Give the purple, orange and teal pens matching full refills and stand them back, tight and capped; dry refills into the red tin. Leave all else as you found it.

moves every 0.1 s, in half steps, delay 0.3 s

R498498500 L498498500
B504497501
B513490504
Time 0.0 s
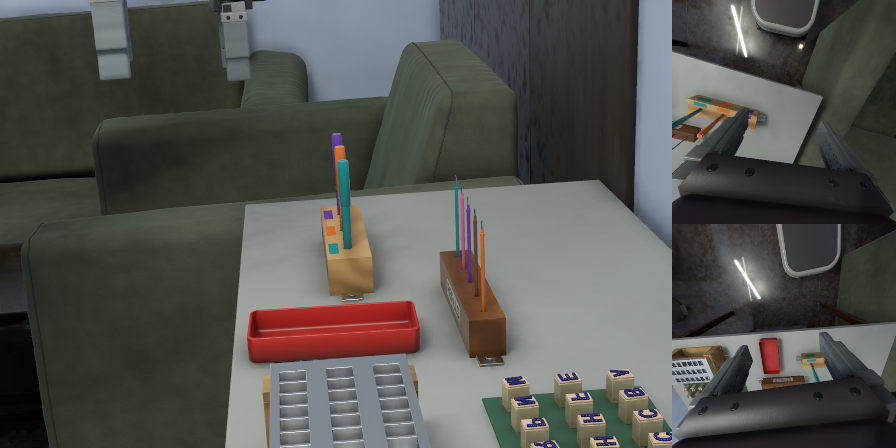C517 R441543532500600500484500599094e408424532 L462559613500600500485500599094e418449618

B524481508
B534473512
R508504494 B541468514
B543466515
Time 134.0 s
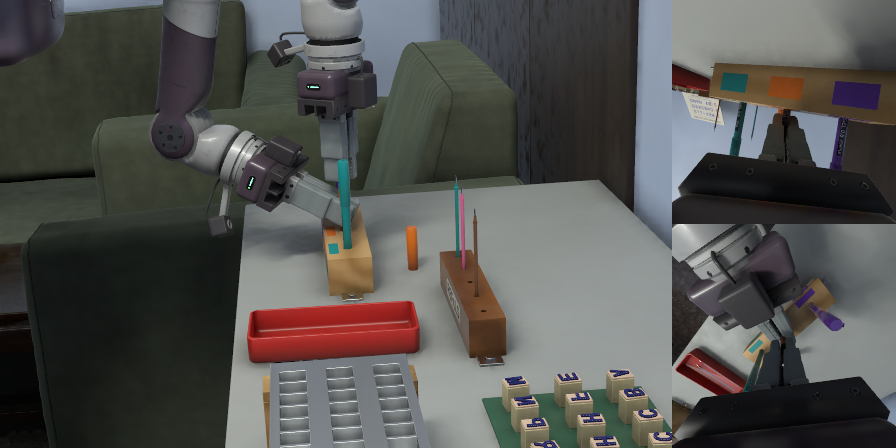C517 R494587575500600500561500579008e467468556 L498597574586542473530500595009e450504588

hold
hold
R498498500500502500522
hold
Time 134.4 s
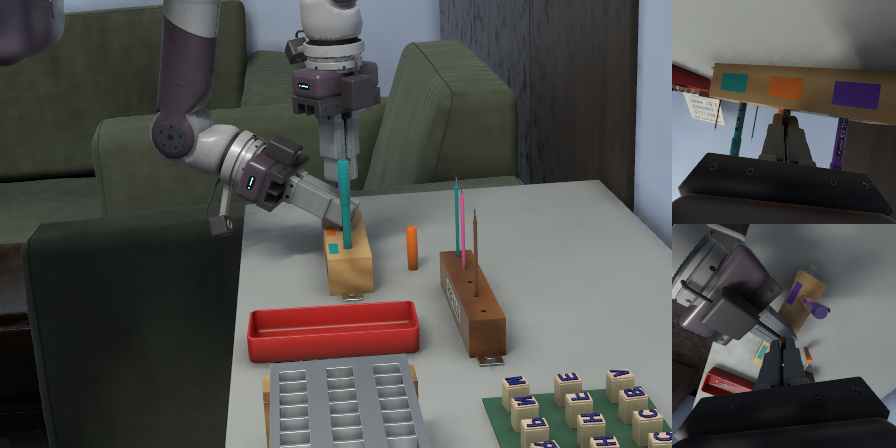C517 R494587575500600500575500566008e467468556 L498597574586542473530500595009e450504588

hold
hold
hold
R498488500
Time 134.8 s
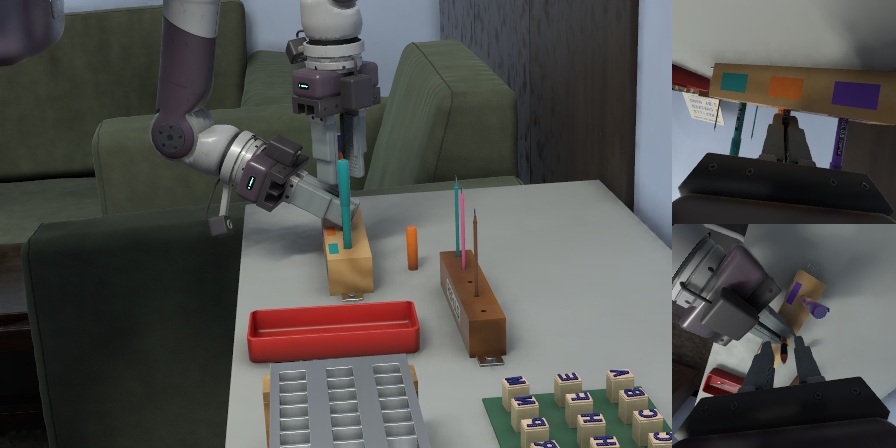C517 R494587575500600500575500566030e467468556 L498597574587542473529500596009e449504588

R500474500
R500456498500502500500
R506444496
R523454491500504500500
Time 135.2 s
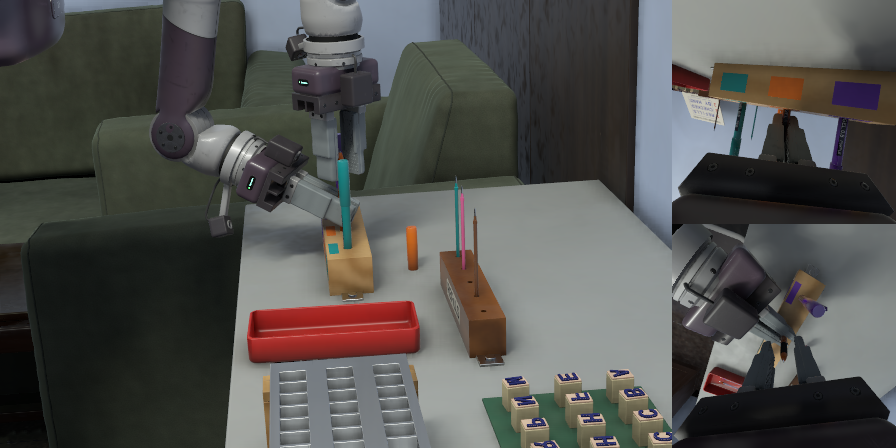C517 R494584575500600500575500566030e466466556 L498597574587542473529500596009e449504588

R541472484500506500500
R553504479500506500500
R555534477500504500500
R549560481500504500500
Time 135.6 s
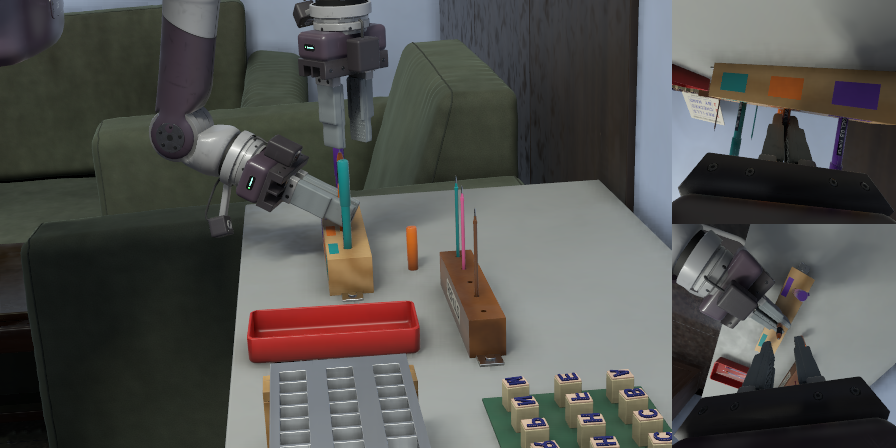C517 R499575573500600500577500563030e466460552 L498597574587542473529500596009e449505588

R537576486500506498500
R527574490500506498500
R519566491500506498500
R510548495
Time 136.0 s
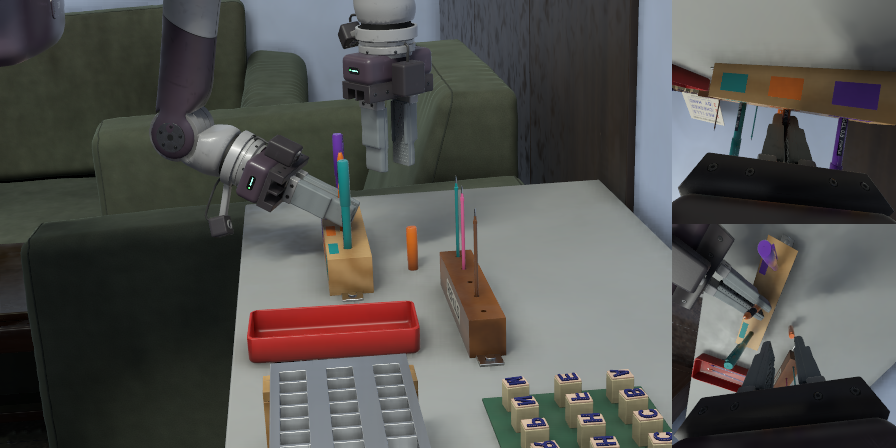C517 R510587569499600500580501560030e474473550 L498597574587542473529500596009e449504588

R504528498
R500512500
hold
hold
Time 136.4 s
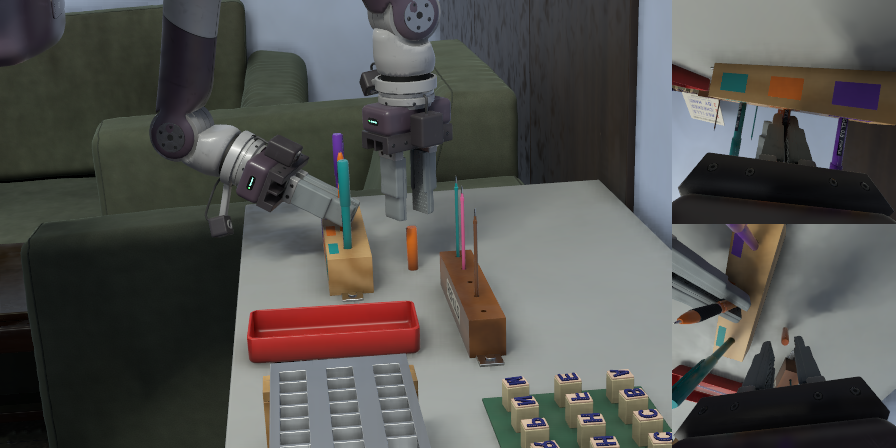C517 R514598568499600500581500558030e477484549 L498597574587542473529500596009e449504588

R498502500
R498508500
R500518502
R500526502
R498530500
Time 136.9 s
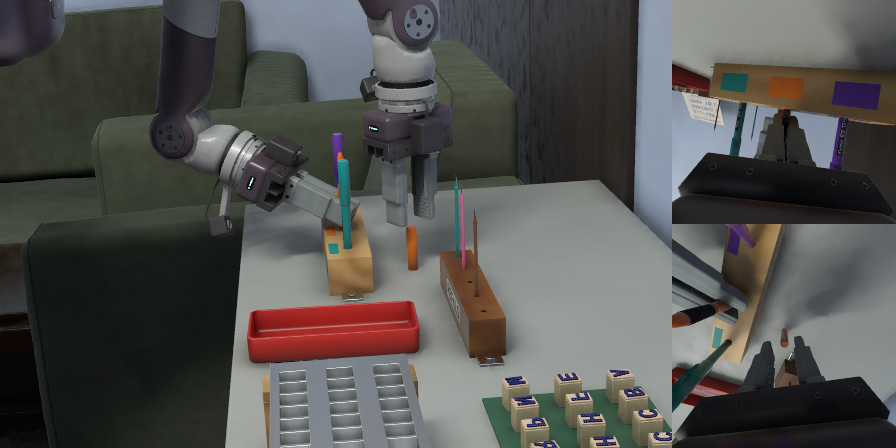C517 R513599568500600500581500558030e477485549 L498597574587542473529500596009e449504588

R498530500
R498524500
R498512500
R498504500
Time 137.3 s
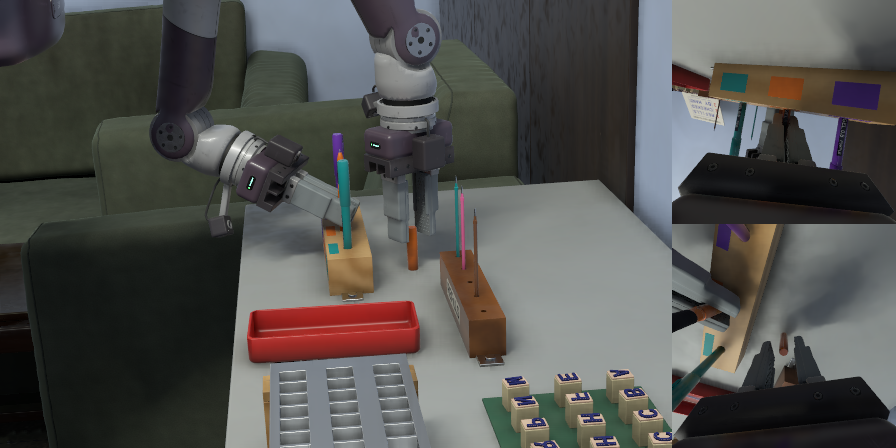C517 R514606568500600500581500558030e477492550 L498597574587542473529500596009e449504588

hold
hold
R498498500500502500470
hold
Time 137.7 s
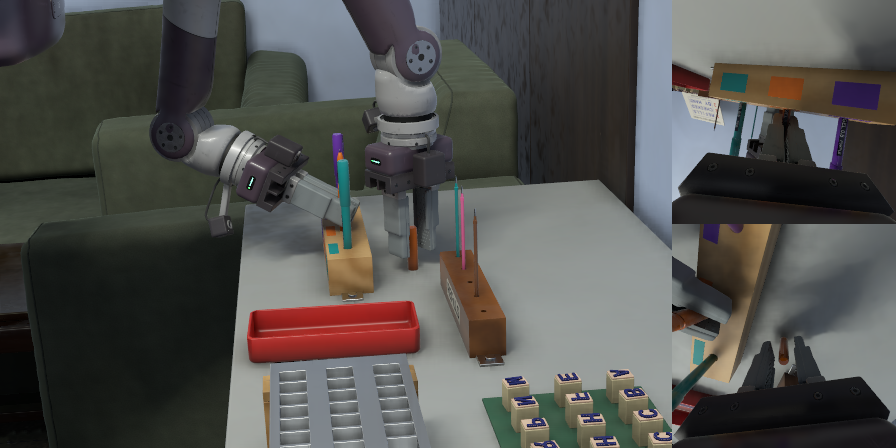C517 R514608568500600500581500558030e477494550 L498597574587542473529500596009e449504588

hold
hold
hold
hold
hold
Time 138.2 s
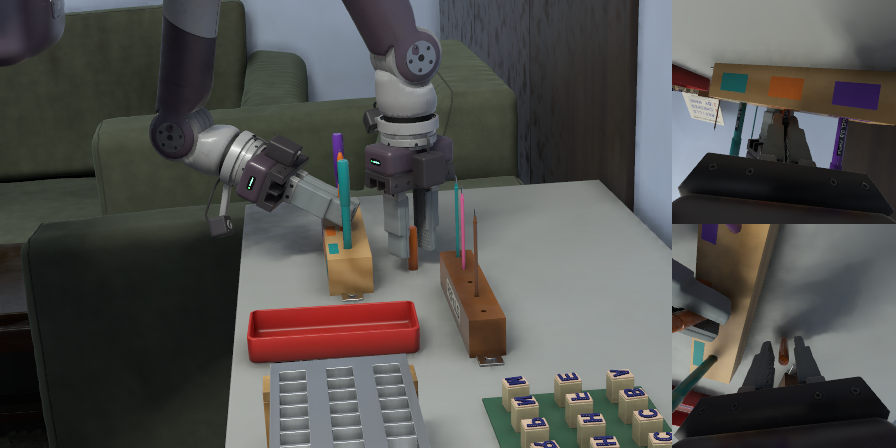C517 R514608568500600500582500557030e477494550 L498597574587542473529500596009e449504588

hold
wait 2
R498486500500494500500
R498470500500488500500
R496452500500480500500
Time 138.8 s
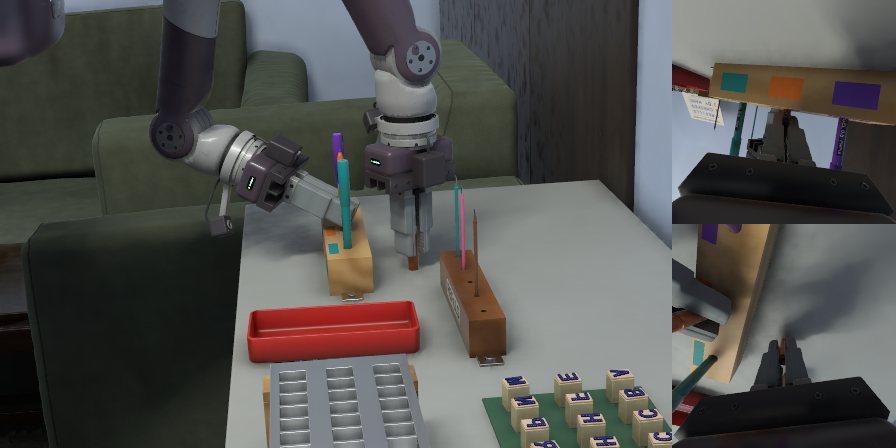C517 R514608568500600500582500557011e477494550 L498597574587542473529500596009e449504588

R494436500500472500500
R492432502498468500500
R490436503498466500500
R486444505500464502500
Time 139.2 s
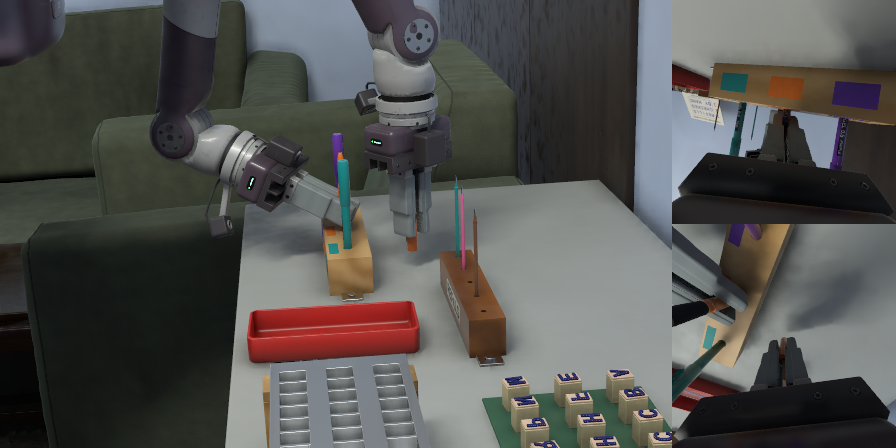C517 R513599568500600501572499569011e477484549 L498597574587542473529500596009e449504588

R484450505500464502500
R484452505500464500500
R484452505500464500500
R484452505498464502500
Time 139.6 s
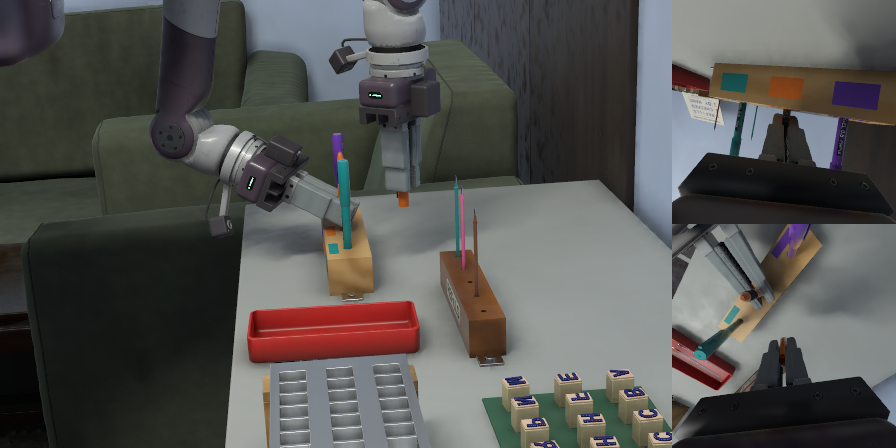C517 R511586569500600500551499586011e474472549 L498597574587542473529500596009e449504588

R484452505498466502500
R484454507500466500500
R480458507500464500500
R471468508500466502500
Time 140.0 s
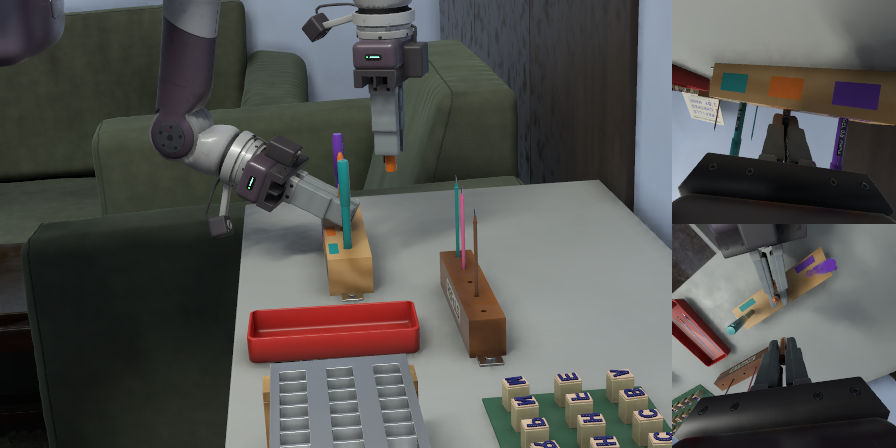C517 R508576570500600500526500597011e470463549 L498597574587542473529500596009e449504588

R465478512500466502500
R461488516500464500500
R457496516500464500500
R463504512500468500500
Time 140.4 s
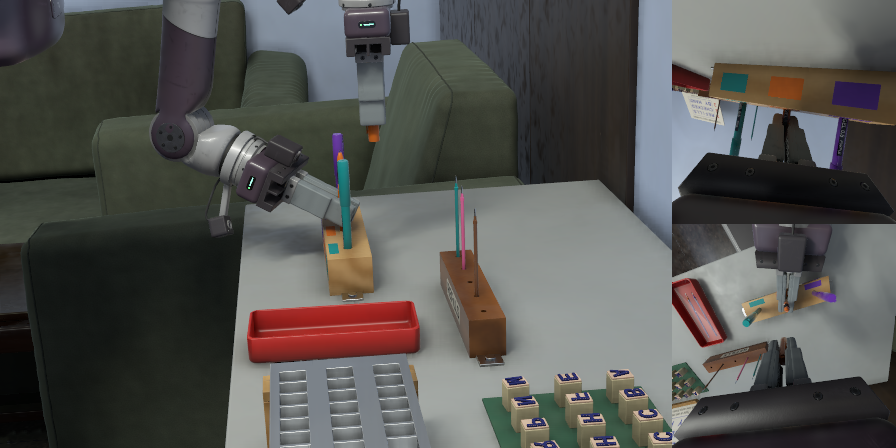C517 R502569572500600500498500600011e465456550 L498597574587542473529500596009e449504588

R473510509500470500500
R486512505500478500500
R492510502500486500500
hold
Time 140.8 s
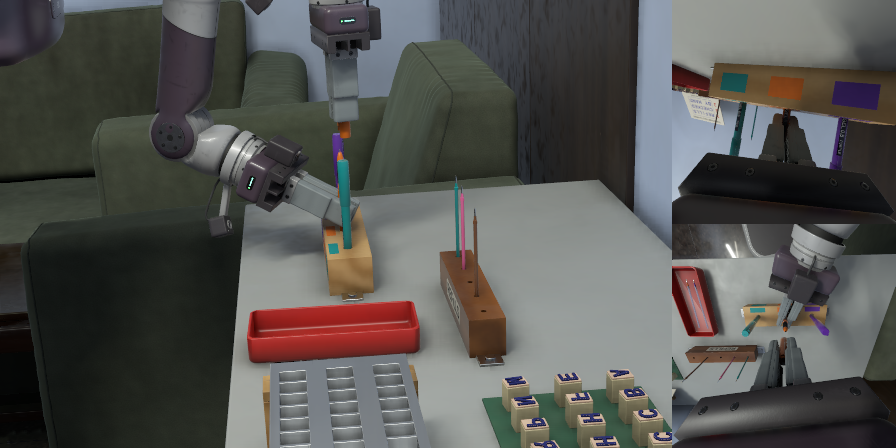C517 R495569575501600500473500596011e462454552 L498597574587542473529500596009e449504588

hold
R498498500500500500500
hold
hold
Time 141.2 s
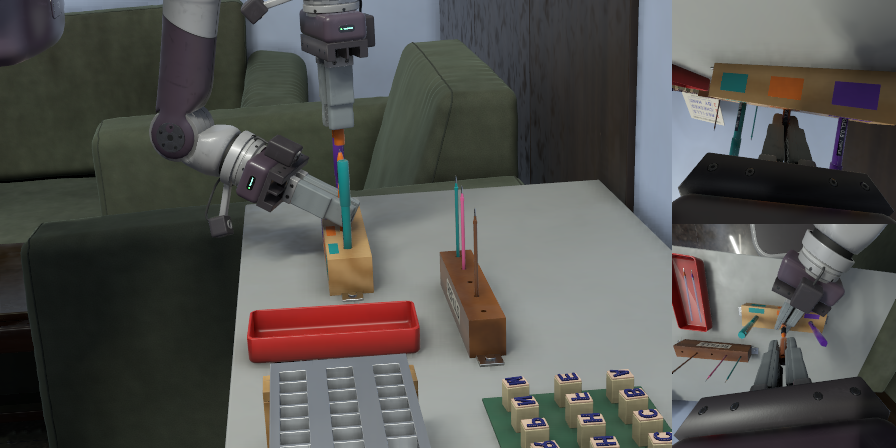C517 R494571575500600500466500594011e462455553 L498597574587542473529500596009e449504588

R498502500
R498506500
R498512500
R498516500500502500500
R498514500500516500500
R498510500500534500500
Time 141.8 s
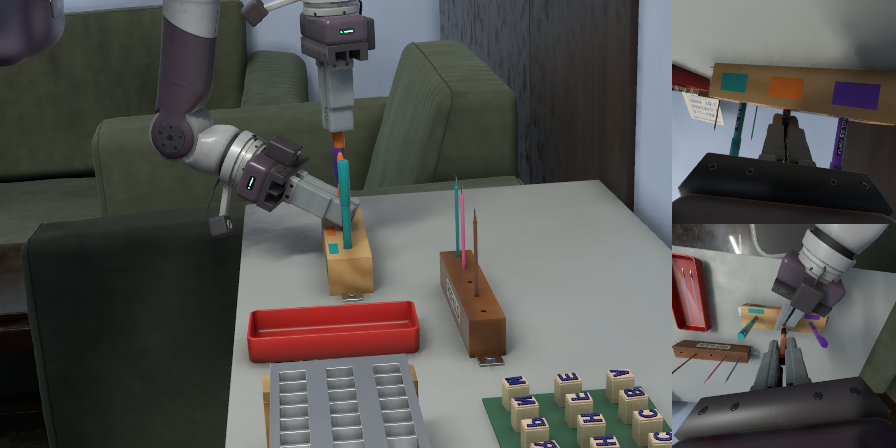C517 R494573575500600500466500594011e463456553 L498597574587542473529500596009e449504588

R498504500500558500500
R498502500500578500500
R498500500500588500500
R498500498500590500500
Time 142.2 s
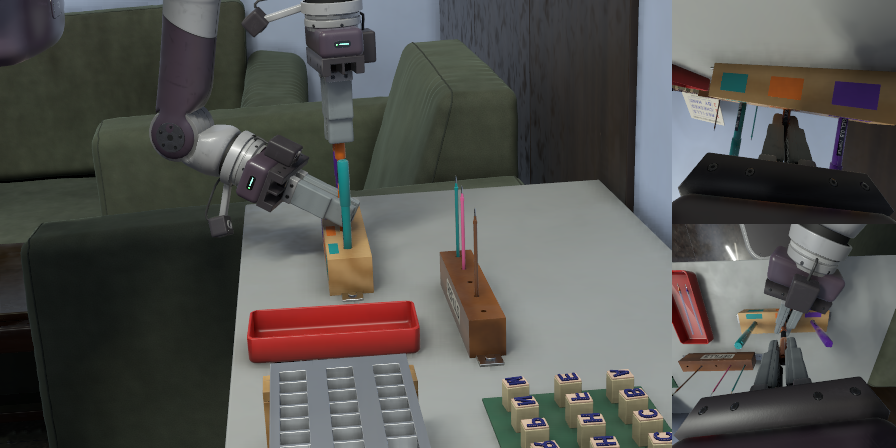C517 R494575575500600500493500600011e464459554 L498597574587542473529500596009e449504588

R498500498500590498500
R498500500500590498500
R498498502500590500500
R498500500500590500500
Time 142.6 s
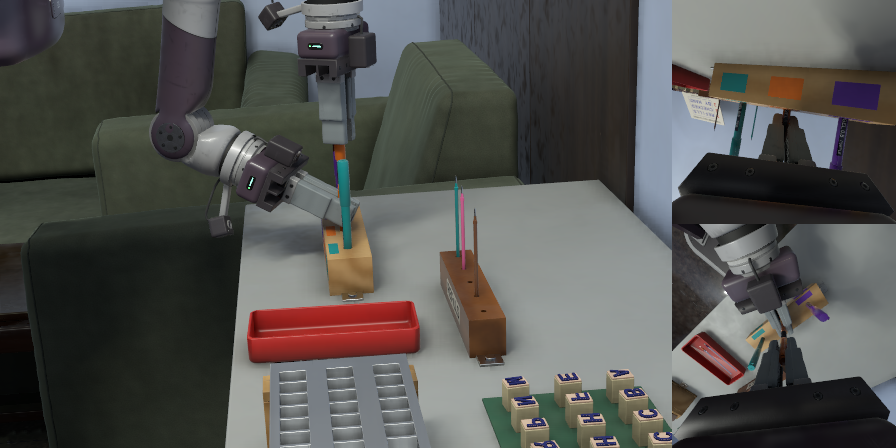C517 R494576575500600500558500582011e464459554 L498597574587542473529500596009e449504588

R498500500500582500500
R498500500500572500500
R498500500500556498500
R498500500500540498500
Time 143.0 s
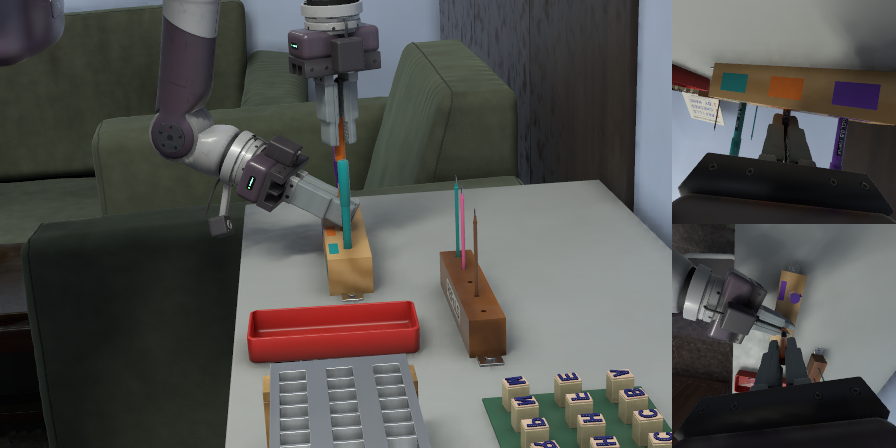C517 R494576575500600500596500528011e464459554 L498597574587542473529500596009e449504588

R498498500500522500500
hold
hold
R498510500
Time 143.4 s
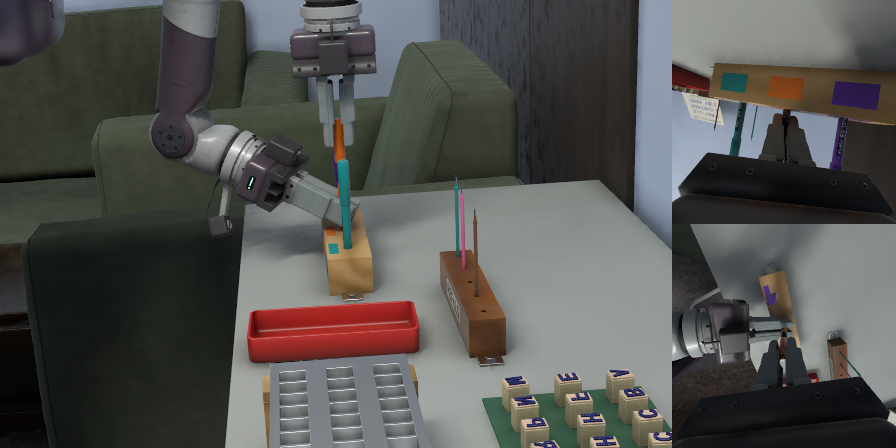C517 R494576575500600500600500496011e464459554 L498597574587542473529500596009e449504588

R498520500500502500500
R498524500500508500500
R498524500500516500500
R498518500500524498500
